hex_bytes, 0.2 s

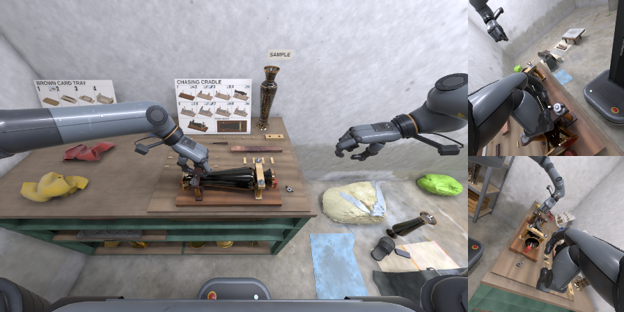R 353 365 336, -23 97 5, -96 -24 17, 17, tips 17 23 107, 26 69 109, 6 44 75, -13 40 67. L -125 429 317, -5 100 -8, -99 -4 11, 7, tips 17 -29 108, 25 -62 109, 6 -44 68, -13 -41 60. Base. Head 0 47. Camera 600, 0 73 68, 100 0 0

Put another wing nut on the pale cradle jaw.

65B8AC7FB8257D7911D4780080080080080080080080080080080080082A8CE69383A7FB7E8EA68008008008008008008007F7827801804822800800800800800
